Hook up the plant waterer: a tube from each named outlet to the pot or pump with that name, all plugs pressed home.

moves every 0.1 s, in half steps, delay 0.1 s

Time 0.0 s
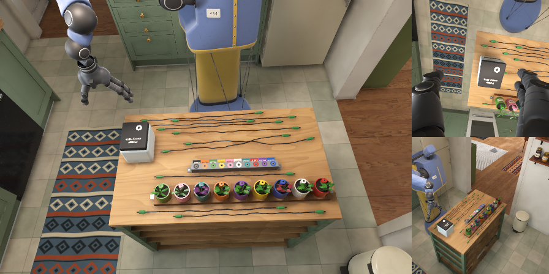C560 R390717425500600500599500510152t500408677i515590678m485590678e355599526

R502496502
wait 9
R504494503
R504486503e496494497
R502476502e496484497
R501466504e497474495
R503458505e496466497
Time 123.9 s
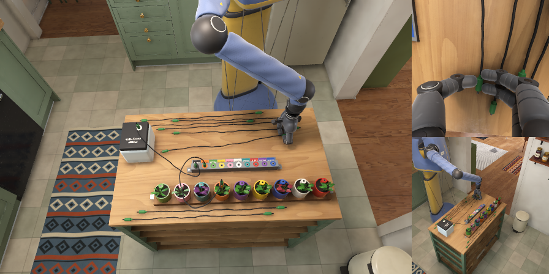C560 R584797421500600500491500600007t500482659i515509660m485514660e497647433

Ri500495500
Rt500505498i500498498m500496498
Ri500499498
hold
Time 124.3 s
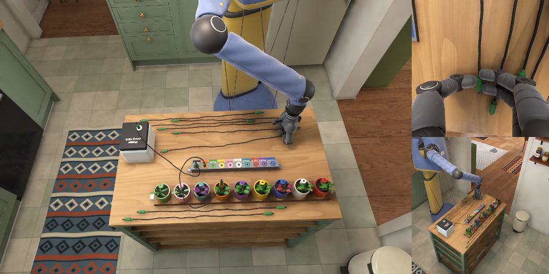C560 R584797421500600500491500600005t500483659i515507660m485513660e497647433

R502502502m500497499
hold
hold
R501478504497498495500
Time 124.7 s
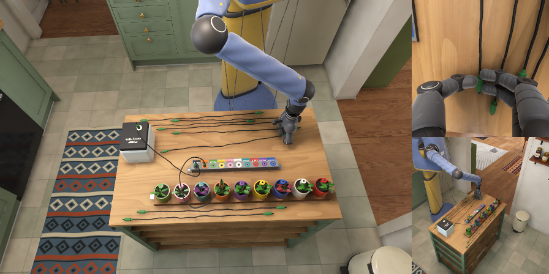C560 R584797421500600500491500600005t500483658i515508659m485513660e497648433

R499450504491496491500
R485424494480488487500i500497499
R464414485470476486500t500504499m500497499
R440418467457468492500t500504498i500496498m500496498e391450531
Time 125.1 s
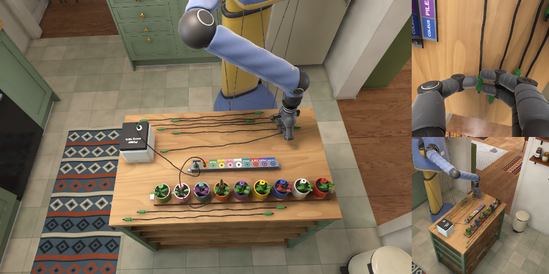C560 R580783419510599486482515597004t500484658i515508660m485513660e481639436

R420434454446464498500t500505498e385464538
R410448449442468508500t500506497i500495497m500495498e380504546
R403454446443476516500e386526550
R398462447444486524500i500494497m500494498e403542545
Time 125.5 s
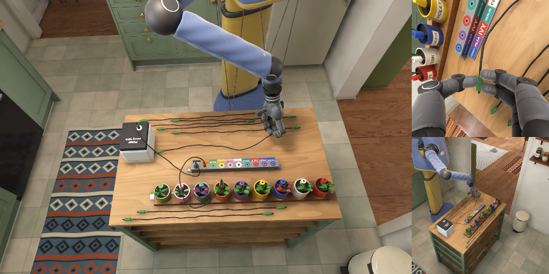C560 R561771407513586451459550577004t500484658i515508660m485513660e457637445

R398464449443494528500t500507496m500494497
R399470455447502531500
R396476461449508533500t500508495i500493496m500493496e493500503
R392480464448508539500
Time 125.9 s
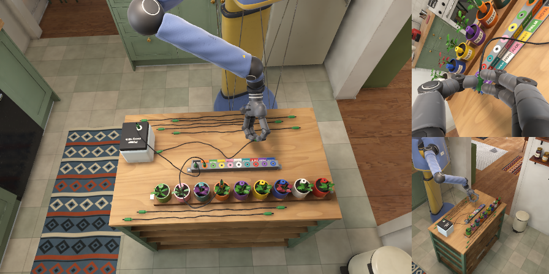C560 R538764396496562422446564554004t500484659i515508660m485513660e447640451

R390484466447506547500
R387494470455502558500t500510495i500492496m500492496
R393506471468498570500e526562490
R403528474479498576500t500511494i500491495m500491495
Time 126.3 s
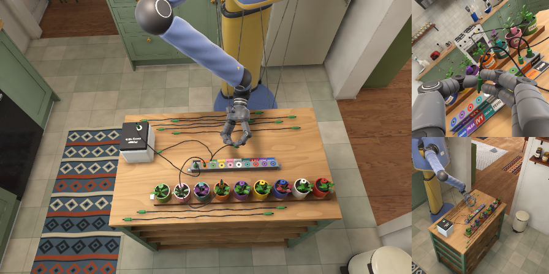C560 R513762388478529407421550535003t500484659i515508661m485513660e455642446

R413544475487498577500
R429552476492500568500t500512493i500490494m500490495e516592502
R451554475494502556500e524590501
R471548478495504538500
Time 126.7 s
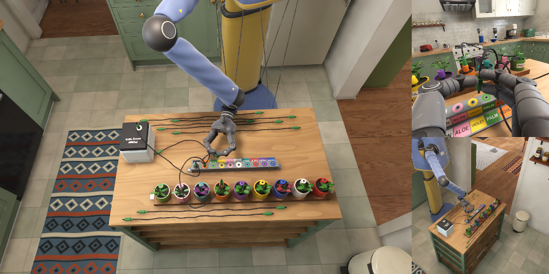C560 R497772381469509405405508531003t500484659i515508661m485513660e456660447

R486538482495504520500t500513492i500489493m500489494
R497520492497502508500
Rt500514492i500488493m500488494
Rt500514491m500487493
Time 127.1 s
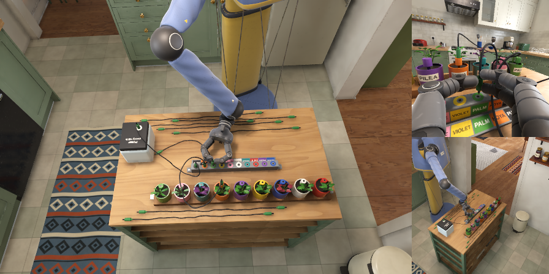C560 R495777379467503406406500533003t500485659i515508661m485513660e459667447

Rt500515491i500487492
R502498502
R502502500498500502500t500516490i500486491m500486492
R504506501
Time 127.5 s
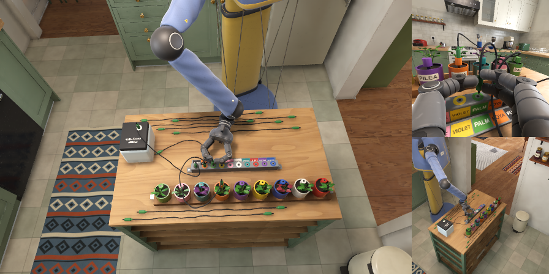C560 R495778378467503406406500533003t500485659i515508661m485513660e460668447

R504508503498500502500
R501508504t500517489i500485491m500485492
R501508504
R501508504t500518488i500484490m500484491
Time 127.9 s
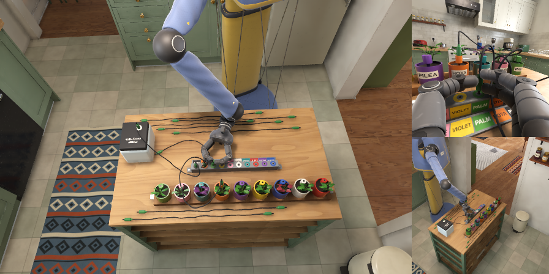C560 R495779378467501406406499533003t500485659i515508661m485513661e461670447

R501510504t500519488
R502496502i500484490m500483491
Rt500520487i500483489m500483490
Rm500483490
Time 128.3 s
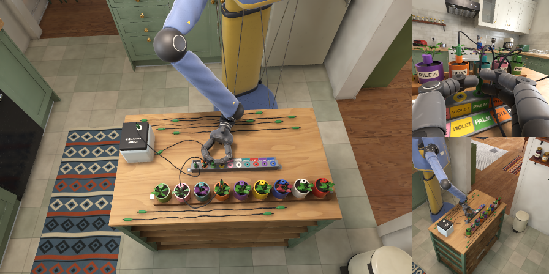C560 R495780378467502406406499533002t500485659i515508661m485512661e462670447

Rt500520486i500482488m500482489
hold
Rt500521486m500481489
Rt500520487m500482490
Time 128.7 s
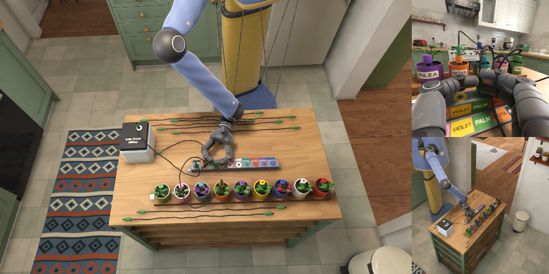C560 R495779378467502406406499533002t500485659i515508661m485512661e461669447

R501496504t500518488i500484490m500484491
R501492504
R501492504
R503494507
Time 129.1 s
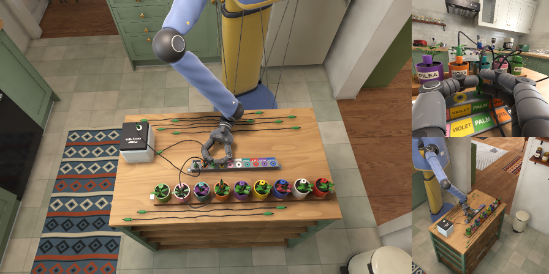C560 R495779378467502406406499533002t500485659i515507661m485512661e461669447

R503500507
R501504504
R501506504
R501508504
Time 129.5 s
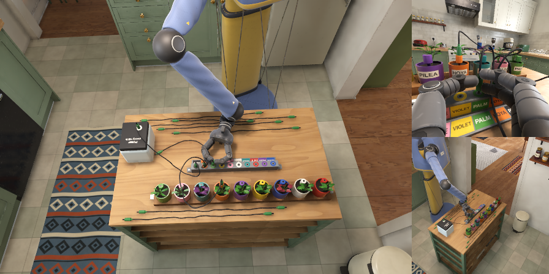C560 R495780379467502406406499533002t500485659i515507661m485512661e461670447

Rt500521486i500482488m500482489
Rt500523484i500481487m500480488
Rt500525482i500479485m500478486
hold
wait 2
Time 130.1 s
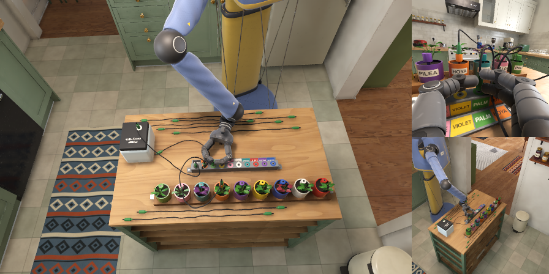C560 R495781379467502406406500533002t500485660i515507661m485512661e462671447

hold
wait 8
R501512504
R502524502
R501526504
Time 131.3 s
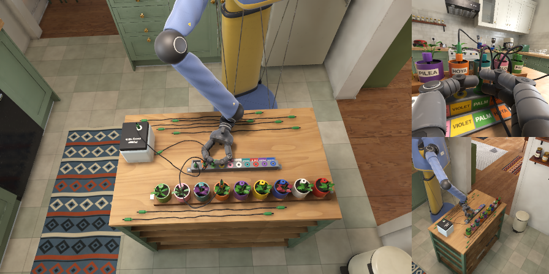C560 R495782379467501406406499533002t500485659i515507661m485512661e463672447

R501524504
hold
R499522504
R499512504
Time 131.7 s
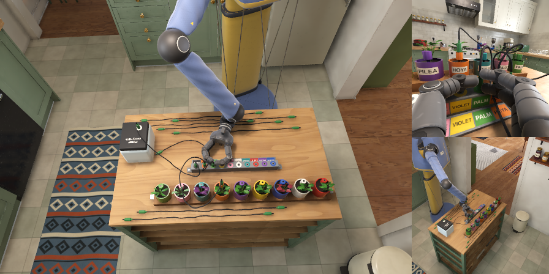C560 R495782379467501406406499533002t500485660i515508661m485512661e464672446

R499504504
R499502504
R501502504498500500500
R501502504
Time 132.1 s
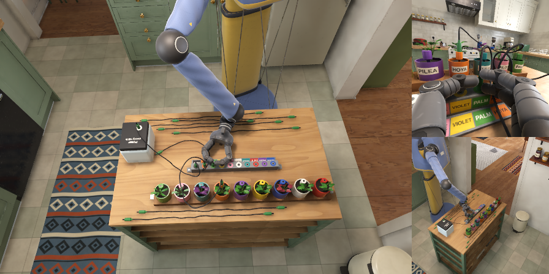C560 R495782379467502406406499533002t500485660i515508661m485512661e463672447

hold
R501504504
R501512504
R501522504
R501528504
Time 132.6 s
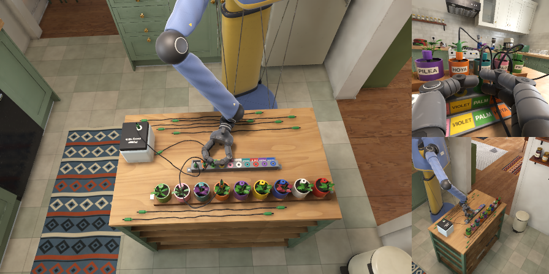C560 R495782379467501406406499533002t500485660i515508661m485513661e464672447

R499532504
R499534504
R499530504
R499518504
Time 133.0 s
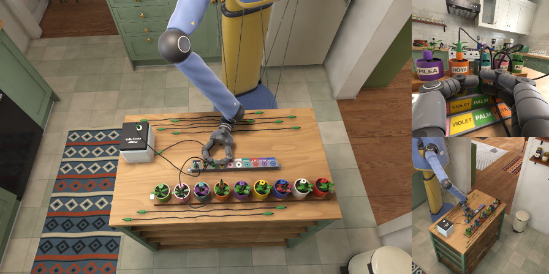C560 R495782379467500406406499533002t500486660i515508661m485513661e465672446

R499504504
R499502504
hold
R501502504
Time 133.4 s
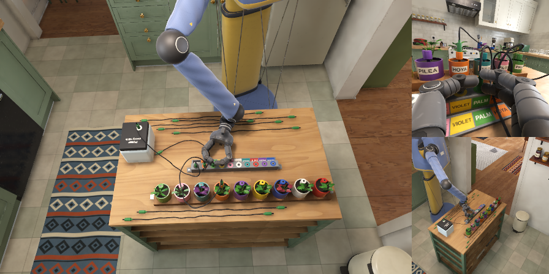C560 R495782379467502406406498533002t500485660i515508661m485512661e463672447

hold
R501494504500500500500
hold
hold
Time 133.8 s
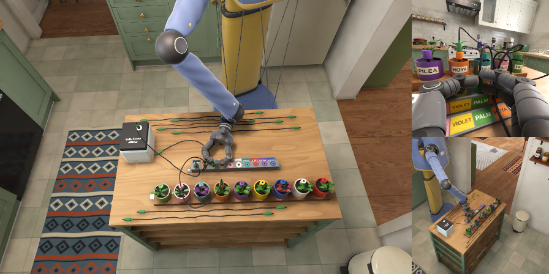C560 R495782379467502406406498533002t500485660i515507661m485512661e462671447

R501496504
Rm500478486
R501500504498500500500t500520486i500484489m500483489
R501502504t500506494i500499495m500496495
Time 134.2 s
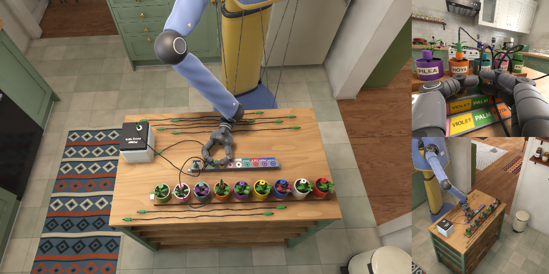C560 R495782379467502406406498533002t500485660i515507661m485512661e462672447

R499504504498500498500t500493500i500512498m500507498
Rt500490501i500515499m500510499
Rt500489501i500515500m500511500
Rt500494500i500508501m500511502
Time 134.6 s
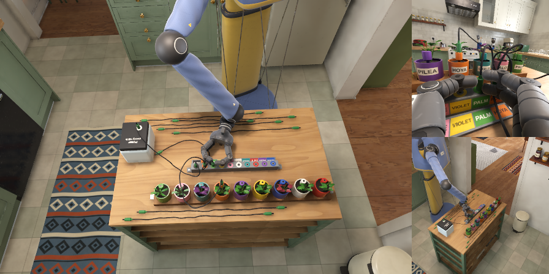C560 R495782379467501406406499533016t500479660i515518659m485516659e463672447

Rt500499499i500502501m500510502
Ri500499500
Ri500499500m500507502
Rt500501500
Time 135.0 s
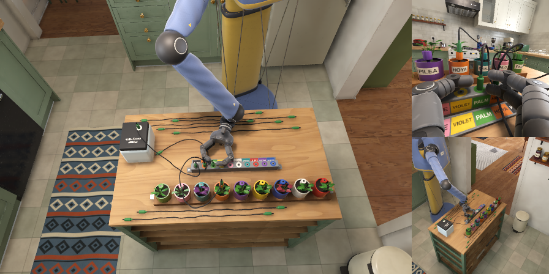C560 R495782379467501406406499533024t500476659i515523660m485522659e463672447

hold
Rm500505503
Rm500505503
hold
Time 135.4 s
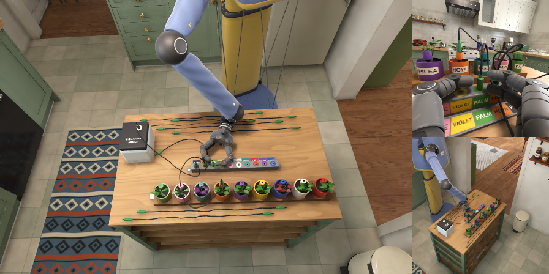C560 R495782379467501406406499533024t500477659i515522660m485523659e462672447

R499500504
hold
R499500506m500504503
R505496523504498499500
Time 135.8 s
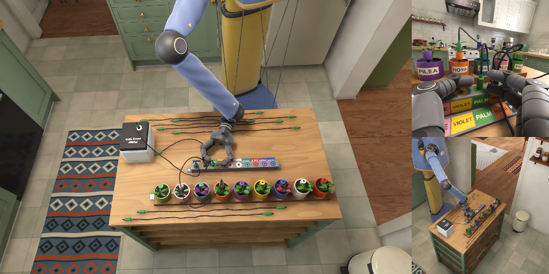C560 R495782379467502406406499533024t500477659i515522660m485523660e462672447

R510492544510496497500m500503502
R518478569516494490500m500500501
R526464588519496478500m500496498
R516462585522504459500e431458529
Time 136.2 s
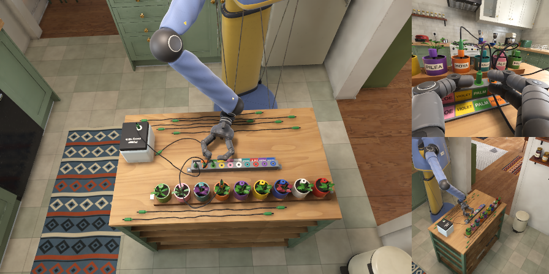C560 R498780390470513405405502530025t500477659i515522660m485526662e453667451

R500470571524516443500
R487482551523526437500
R483490532523530437500
R479494521521534438500e447428529
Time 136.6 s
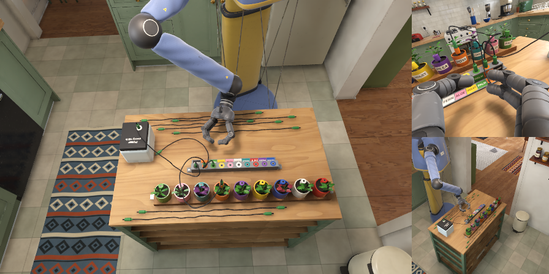C560 R497776403469541414418534546023t500477659i515522660m485523660e436656459

R480494515521540440500e426460552
R471496516519544438500e424474564
R468488512514548441500e433476557
R461486507512552445500e437482560
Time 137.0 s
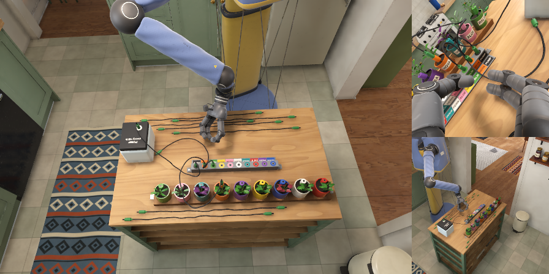C560 R490776407471566431457556571023t500477659i515522660m485523660e421650471

R455488504507554449500e445482559
R453492501505558452500
R451492501502560456500
R452490499500562458500
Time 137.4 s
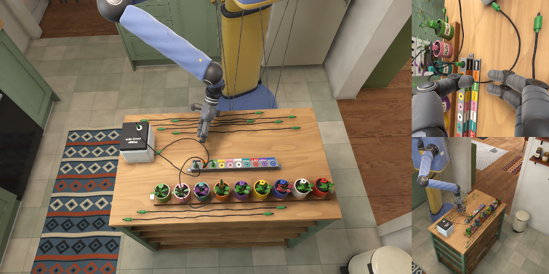C560 R480775407473580447513558580023t500477659i515522660m485523660e411647482

R454492499500564460500
R454492499499566462500
R454492499501566466500
R454492498501568468500e485492520
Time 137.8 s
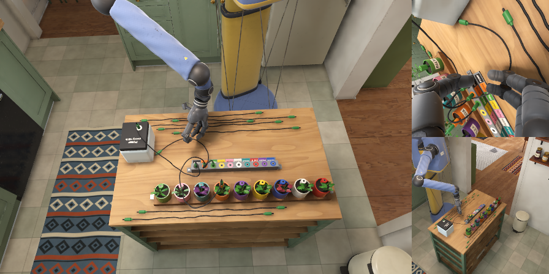C560 R470774407476588459565546560023t500477659i515522660m485523660e405646489

R454492498498568469500e489490519
R456494498498570471500
R458494496500570474500
R458494498502570474500
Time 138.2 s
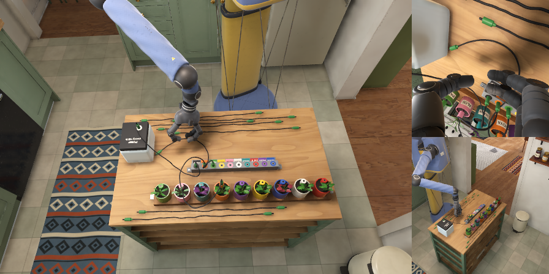C560 R460774406479593471595526516023t500477659i515522660m485523660e402644493

R458496498501570476500
R460496496499572478500
R460498498501574478500
R462500499501572478500e497496506
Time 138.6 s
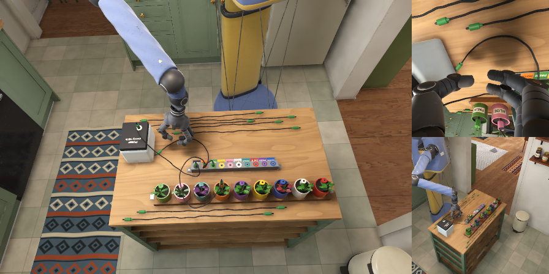C560 R450774405484597482593508464023t500477659i515522660m485523660e400644496

R464502499503572480500
R466504499505572482500
R468510499505572482500
R472516498506566485500
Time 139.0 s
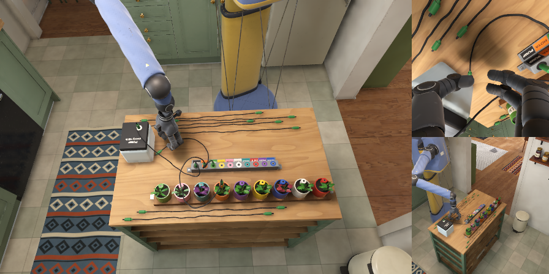C560 R442775405492599492559498420023t500477659i515522660m485523660e400644497

R480522499508556487500
R490528501507540491500
R495530503507524493500
R500520502505512497500
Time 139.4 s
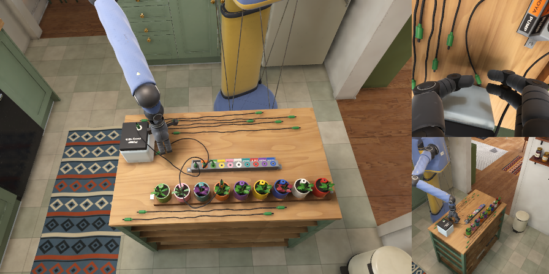C560 R438782404499600499525499403023t500477659i515522660m485523660e402646494

hold
R502496502498500500500
hold
hold
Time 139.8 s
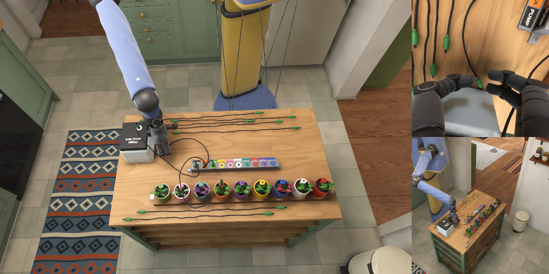C560 R438784404501600500522500402023t500477659i515522660m485523660e402647494

hold
R492510499499502504500t500496500i500504500m500503500
R484520498499502506500e513504482
R482524497499502508500
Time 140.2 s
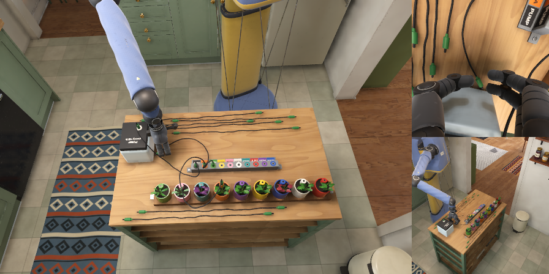C560 R437786404499600500521500402026t500475659i515524660m485524660e403647492

R482524497497504508500
R482524497497504508500
R482522497497504508500
R488524500
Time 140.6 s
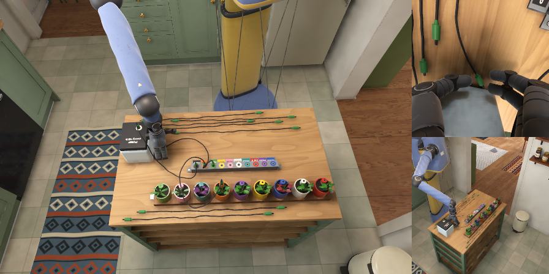C560 R432792402493600499519500402031t500473659i515526660m485526661e405649490

R496524501500500502500
R500516502
R501506504
R501500508m500501499
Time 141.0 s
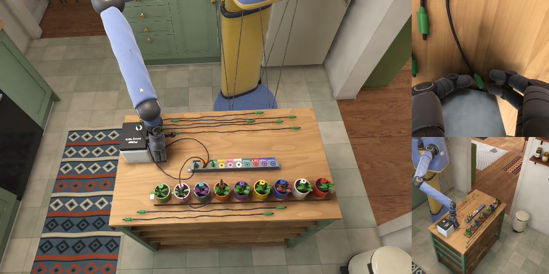C560 R431797402492600499518500402031t500473659i515526660m485526661e406650489

R501498510
R503496510
R503496510
R501496508
